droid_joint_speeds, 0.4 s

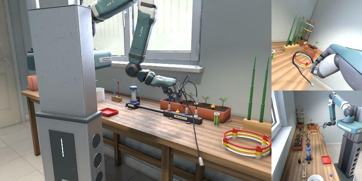R joints 84 56 141 -78 22, 128 -426 211, 26 -41 -87, -21 -91 37, 3, tips 16 34 124, 16 58 125, 7 45 63. Torso joints 793. Base. Camera -791 -603 459, 90 37 -22, 37 -93 -2

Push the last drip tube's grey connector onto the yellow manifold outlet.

[-0.47, 0.46, -0.13, -0.33, 0.51, 1.00, 0.000, 0.000, 0.000, 0.000, 0.000, 0.000, 0.000, 0.000, 0.000, 0.000, 0.000, 0.000, 0.000]
